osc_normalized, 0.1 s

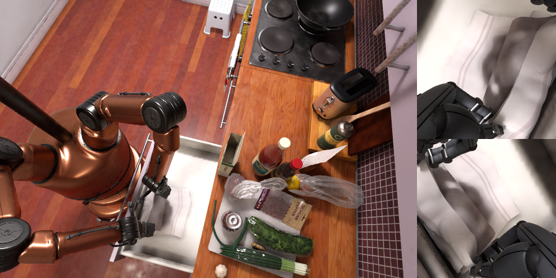R 420 86 805, -30 -40 -86, 51 70 -50, 0, tips 10 30 106, 15 42 105, 2 42 106, -11 39 102. L 317 203 790, -49 -32 -81, -68 -44 58, 0, tips 13 -31 105, 18 -43 106, 3 -41 106, -11 -38 102. Camera 549 261 1833, -29 24 -93, 52 85 6

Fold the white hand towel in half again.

[0.000, 0.000, 0.000, 0.000, 0.000, 0.000, 1.00, 0.000, 0.000, 0.000, 0.000, 0.000, 0.000, 0.000, 0.000, 0.000, 0.000, 0.000, 0.000, -0.004, -0.001, 0.003, 0.000, 0.000, 0.000, 1.00, 0.000, 0.000, 0.000, 0.000, 0.000, 0.000, 0.000, 0.000, 0.000, 0.000, 0.000, 0.000]
